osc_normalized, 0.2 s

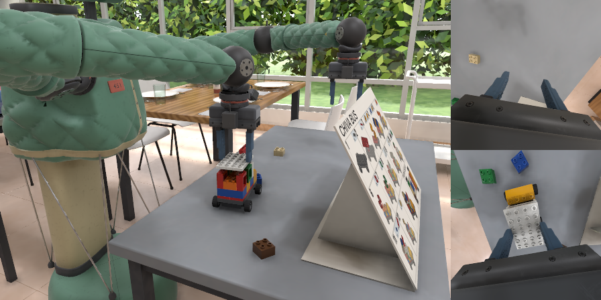R 650 -315 867, 0 0 -100, 100 -3 0, 56. L 897 102 926, 0 0 -100, 100 -4 0, 67. Base. Camera 874 -1083 1154, -29 90 -32, 95 30 -2

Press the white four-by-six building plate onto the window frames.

[0.000, -0.001, -0.025, 0.000, 0.000, 0.000, 0.19, 0.000, 0.000, 0.000, 0.000, 0.000, 0.000, -0.23, 0.000, 0.000, 0.000]
